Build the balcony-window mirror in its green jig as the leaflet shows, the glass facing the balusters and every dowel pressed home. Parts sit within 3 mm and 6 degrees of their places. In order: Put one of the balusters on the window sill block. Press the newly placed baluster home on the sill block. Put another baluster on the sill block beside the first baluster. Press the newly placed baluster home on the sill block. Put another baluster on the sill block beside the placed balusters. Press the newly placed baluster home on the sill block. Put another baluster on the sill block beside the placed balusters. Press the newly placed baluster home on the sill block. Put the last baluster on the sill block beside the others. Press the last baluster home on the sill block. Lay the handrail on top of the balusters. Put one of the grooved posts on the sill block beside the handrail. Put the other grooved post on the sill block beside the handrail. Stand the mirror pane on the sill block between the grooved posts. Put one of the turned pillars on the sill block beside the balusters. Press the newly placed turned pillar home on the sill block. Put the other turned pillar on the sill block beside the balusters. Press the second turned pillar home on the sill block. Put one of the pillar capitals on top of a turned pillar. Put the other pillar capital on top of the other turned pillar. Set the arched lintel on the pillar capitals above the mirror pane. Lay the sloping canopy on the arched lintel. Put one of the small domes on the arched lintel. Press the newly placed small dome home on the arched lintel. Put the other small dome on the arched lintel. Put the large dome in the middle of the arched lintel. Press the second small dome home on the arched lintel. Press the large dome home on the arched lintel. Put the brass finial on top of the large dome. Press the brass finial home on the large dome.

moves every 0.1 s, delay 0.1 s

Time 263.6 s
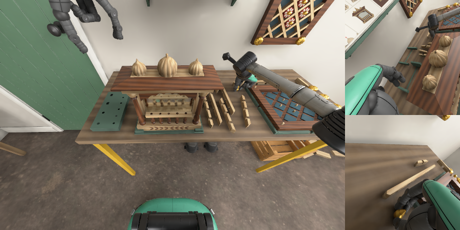C551 R591603379502600508586494551013t514533625i524559626m506561625r490540566l479539559e595552281 L458524325511599499437506422072t515497624i524410625m506409625r490459566l479461559e389537273 E500538

Rt501499500i499500499m500495500
Rt501504499i499496499m500499499
Rt501511497i499494498m500498498r500500499l500500499
R500498500t501516495i499492498m500496497r500500497l501500497
R500487500t501512496i499494498m500496498
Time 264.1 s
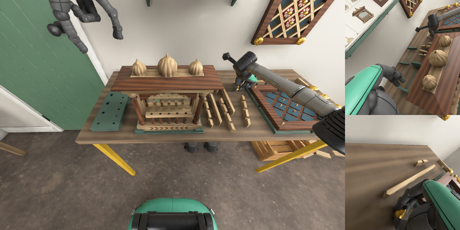C551 R591603379502600508586494551010t514533624i524558625m506559625r490540565l478539559e595552280 L458524325511599499437506422072t515497624i524410625m506409625r490459566l479461559e389537273 E500538

R497475498501498500500t502510497r500500497l501501497
R487465492501493500500r500500497l501501497
R476461485500488500500r500500497
R469459481499485500500t502510497i498493498m500495498r500500497l500500498
R466461479499484500500t502512497m500494498r500500497l500500498
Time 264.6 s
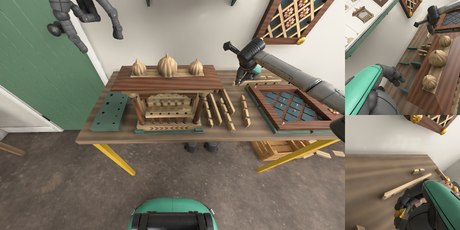C551 R583586374501600509578494563009t514534624i524558626m506559625r490540560l479540554e601546277 L458524325511599499437506422072t515497624i524410625m506409625r490459566l479461559e389537273 E500538

R465462479499483501500t502513496i498492497
R465461479499483501500t502514496i498491497r500501498l500501498
R465461479500483500500m499494497
R465461479500483500500
R465462478499483501500i499491497r499501499l500501499
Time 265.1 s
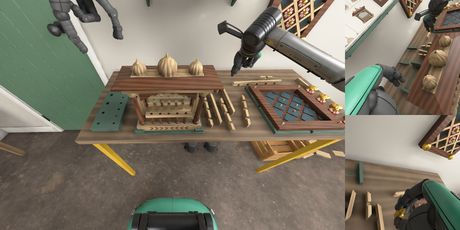C551 R566568365499600509558493581009t514534624i523558626m506558625r491541557l479541551e605542275 L458524325511599499437506422072t515497624i524410625m506409625r490459566l479461559e389537273 E500538

R464463478499482501500
R463464478499481500500
R462465477499481500500r500502499
R460467477500481500500
R460469476500481501500
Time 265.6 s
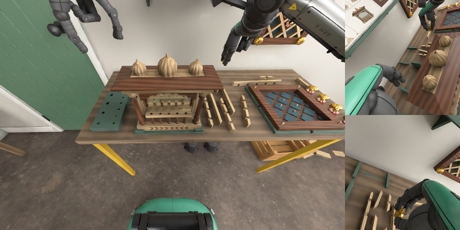C551 R546549353496600507528494596009t514534624i524558626m506558625r490543556l478542551e604536276 L458524325511599499437506422072t515497624i524410625m506409625r490459566l479461559e389537273 E500538

R460472476499481501500
R460474476499480500500
R459477476500480500500
R460479476500481501500t502512496m500495498
R460480476500481501500t502511497i498492497m500496499e483496512
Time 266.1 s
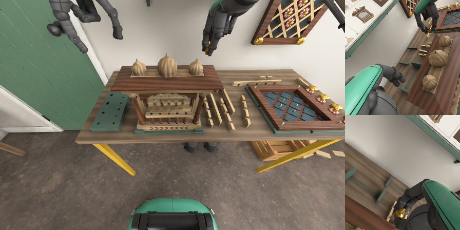C551 R525536341493600505493494600009t514534624i524558626m506558625r490543556l478542550e598531281 L458524325511599499437506422072t515497624i524410625m506409625r490459566l479461559e389537273 E500538

R460481476500480500500t502509497i498493497m500497499
R460482477500480500500
R461482477500481501500
R466485479499484501500
R472489483499487500500
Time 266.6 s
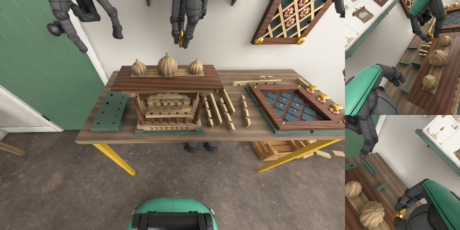C551 R504526328492600502459494591009t514534624i524558625m506558625r490543556l478542550e588527288 L458524325511599499437506422072t515497624i524410625m506409625r490459566l479461559e389537273 E500538

R482499490500491500500
R491507495500495501500
R498508498
hold
hold
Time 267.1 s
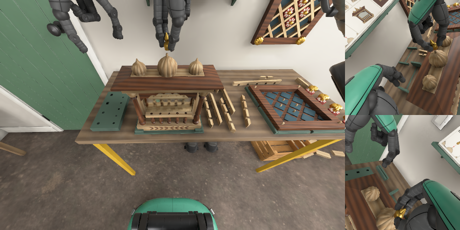C551 R497527324491600501449495586009t514534624i524558625m506558625r490543556l478542550e584527290 L458524325511599499437506422072t515497624i524410625m506409625r490459566l479461559e389537273 E500538

hold
hold
R500500500502500502500
R500500500504500504500
R500501500504500505500
R500501500504500504500
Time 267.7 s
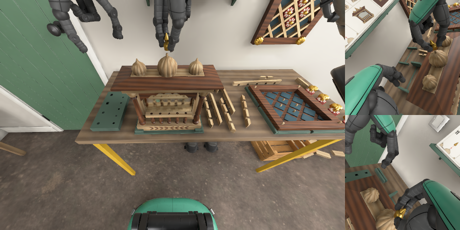C551 R497527325487599505449490586009t514534624i524558625m506558625r490543556l478542550e585528289 L458524325511599499437506422072t515497624i524410625m506409625r490459566l479461559e389537273 E500538

R500503500
R500504500501500501500
R500505500
R500505500
R500505500
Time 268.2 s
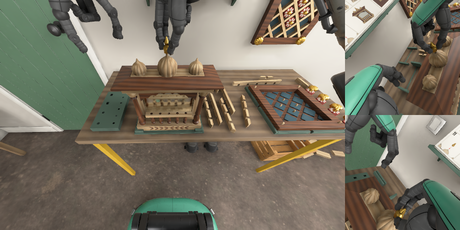C551 R497529325484599507450486585009t514534624i524558625m506558625r490543556l478542550e588531288 L458524325511599499437506422072t515497624i524410625m506409625r490459566l479461559e389537273 E500538

R500504500
hold
hold
hold
Rt501505499i499496499m500498499
R500500500500498500500t499500500i500499500m500499500
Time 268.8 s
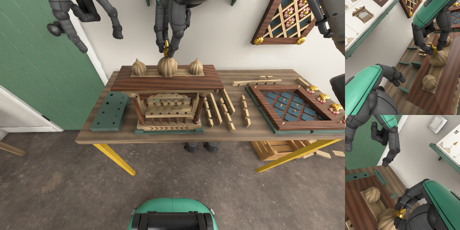C551 R497530325484599507450486585009t514534624i524558625m506558625r490543556l478542550e588531288 L458524325511599499437506422072t515497624i524410625m506409625r490459566l479461559e389537273 E500538

Rt500499500i500501500m500501500
Rt500499500i500502500m500502500
Rt500498500i500503500m500503500
Rt500498500i500503500m500503500
R500498499t500496500i500503500m500504500
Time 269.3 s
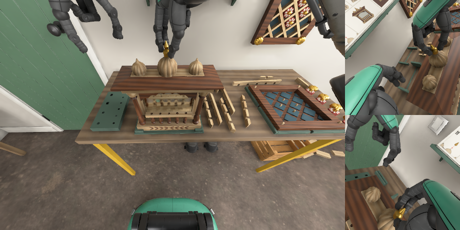C551 R497530325484598507448486584015t514531624i524561626m506561625r490543556l478542550e588532288 L458524325511599499437506422072t515497624i524410625m506409625r490459566l479461559e389537273 E500538

R500496499t501498500i500504500m500504500r500498502l500499502
R500494500500501500500r500499504l500499503
R500494500500502500500t501502500i499499500m501499500r500498507l500498506
R500496499t501506500i499494500m501495500r500499508l501498507
Rm500495500r500499506
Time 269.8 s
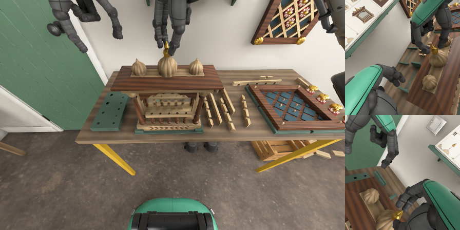C551 R497528325484599507450486585019t515529624i524564626m506564625r490541561l478540555e587530288 L458524325511599499437506422072t515497624i524410625m506409625r490459566l479461559e389537273 E500538

R500500500t500505500i500494500m500495500
Rt500504500i500494500m500495500
Rt499500500i500494500m500495500
Rt500499500i500498500m500494500
Rt500502499i500497499m500499499
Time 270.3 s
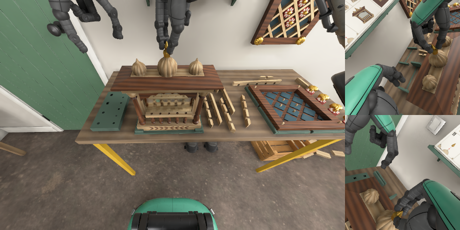C551 R497528325484598507450486585008t515533625i524556626m506556626r490540566l479539559e587530288 L458524325511599499437506422072t515497624i524410625m506409625r490459566l479461559e389537273 E500538

Rt501509497i499496498m500499498r500500499
R500502499t501513497i499494498m499498498r500500497l500500498
R500504499m499496498l501500497
R500506500t501510497r500500497
R500508500t502510497i498493498m500494498r500500497l501501497
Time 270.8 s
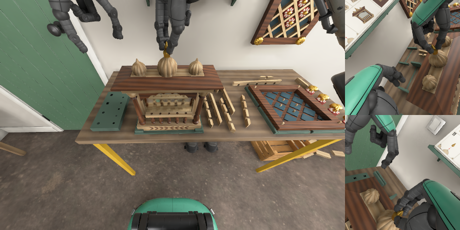C551 R497528325484598508450485585005t515536624i524555626m506556625r490540563l479539557e587530288 L458524325511599499437506422072t515497624i524410625m506409625r490459566l479461559e389537273 E500538

R500510501t502511496i498492497r500500497
R500512501t502512496m500493497r500500497l500500498 L500500501
R500513501i498491496r500500497l500500498
R500515501t501513496i498492497l500500498
R500500501499500499500r500501498l500501498
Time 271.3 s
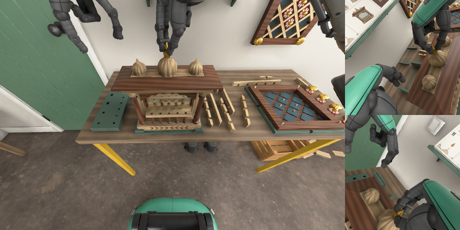C551 R497529325483598509450484585005t515536624i525555626m506557625r490540559l479539553e588531288 L458524325511599499437506422072t515497624i524410625m506409625r490459566l479461559e389538274 E500538

L500501502
R499501502
Rm500494497r499501499l500501499
hold
hold
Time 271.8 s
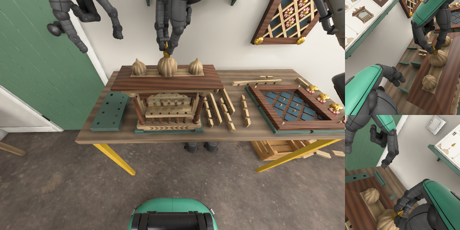C551 R497529325484598508450485585005t515536624i525555626m506557625r490542557l478541551e588531288 L458524325511599499437506422072t515497624i524410625m506409625r490459566l479461559e389537273 E500538

R500501501499499500500t501507498i499496499m500496499
R500501500499498500500t500501500i500499500m500499500
R500501500500498500500t500499500i500501500m500501500
Rt500498500i500501500m500502500
Rt500498500i499502500m500503500
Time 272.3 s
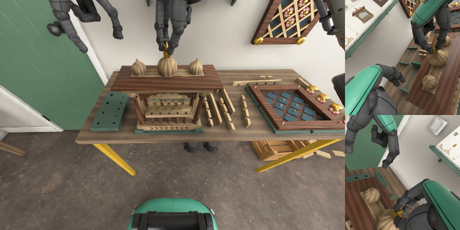C551 R497529325484598507448485584007t515535624i525557626m506557626r490542557l478541551e588531288 L458524325511599499437506422072t515497624i524410625m506409625r490459566l479461559e389537273 E500538

Rt500498500i500503500m500503500
Rt500492500i501513500m500508500r500500502l501498502
R500500500t500487500i499513499m500510500r500499506l501498506
Rt500491500i499508499l500499505
Rt500498500r500500503l500500503
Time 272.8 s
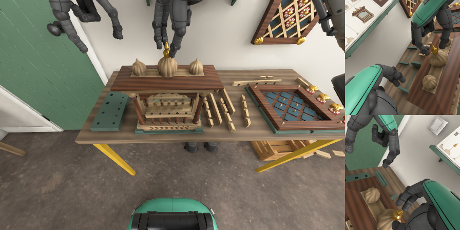C551 R497529325484598507448485584029t515524624i525569626m506567626r490541561l479539555e588531288 L458524325511599499437506422072t515497624i524410625m506409625r490459566l479461559e389537273 E500538

R500498500r500500502l500500502
R500489500r500500502
R502479499r500500502l500500502
R514474493r500500502
R528474487l501500502
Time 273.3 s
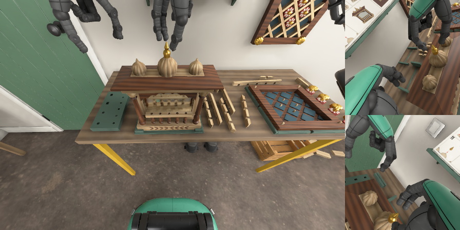C551 R498523325484598507448485584030t515524624i524570625m506569626r490541564l478539558e587529288 L458524325511599499437506422072t515497624i524410625m506409625r490459566l479461559e389537273 E500538

R539478483
R544483481r500499501
R545486480
R543487481
R537490483499500499500
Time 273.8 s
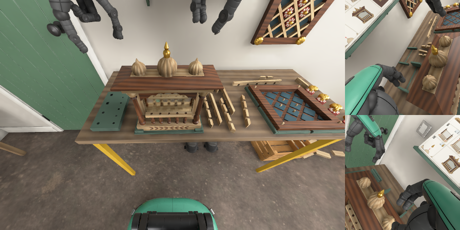C551 R518514315483598508448485584030t515524624i524570625m506569626r490540566l479539560e600527280 L458524325511599499437506422072t515497624i524410625m506409625r490459566l479461559e389537273 E500538

R530495487
R518503492
R508508496
R502507499
hold
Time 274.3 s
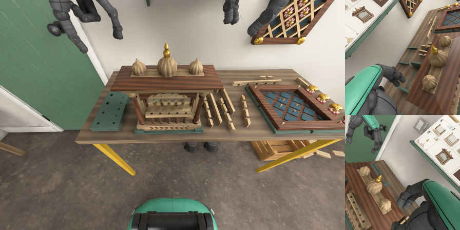C551 R529514310484598507448486584030t515524624i524570625m506569626r490540566l479539560e609529271 L458524325511599499437506422072t515497624i524410625m506409625r490459566l479461559e389537273 E500538

hold
hold
hold
hold
hold
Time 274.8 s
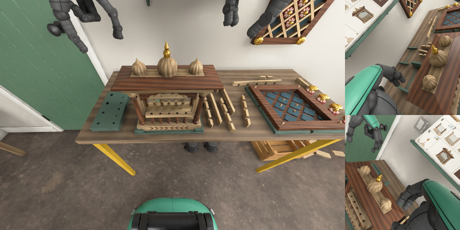C551 R529514310484599507448486584030t515524624i524570625m506569626r490540566l479539560e609529271 L458524325511599499437506422072t515497624i524410625m506409625r490459566l479461559e389537273 E500538

hold
hold
hold
hold
hold
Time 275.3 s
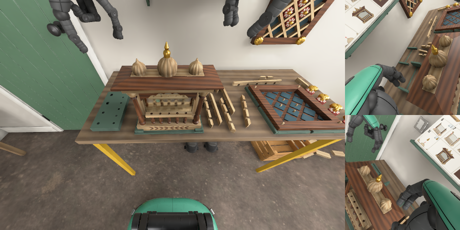C551 R529514310484599507448486584030t515524624i524570625m506569626r490540566l479539560e609529271 L458524325511599499437506422072t515497624i524410625m506409625r490459566l479461559e389537273 E500538

done
